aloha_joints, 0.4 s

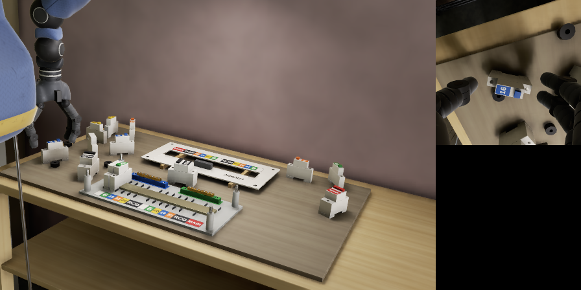R joints 101 -4 -128 103 -50 3 -142, 608 160 83, 0 0 -100, 91 -41 0, 90, tips 0 -56 177, 15 56 178, -15 55 178. Torso joints 873. Base. Camera -533 -772 598, 89 32 -33, 37 -93 8
[1.765, -0.063, -2.233, 1.791, -0.876, 0.052, -2.484, 0.59, 0.000, -0.056, 0.177, 0.015, 0.056, 0.178, -0.015, 0.055, 0.178, 0.873, 0.000, 0.000, 0.000]

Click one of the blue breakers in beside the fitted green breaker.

[1.725, -0.077, -2.265, 1.762, -0.851, 0.023, -2.496, 0.59, 0.000, -0.056, 0.177, 0.015, 0.056, 0.178, -0.015, 0.055, 0.178, 0.875, 0.000, 0.000, 0.000]
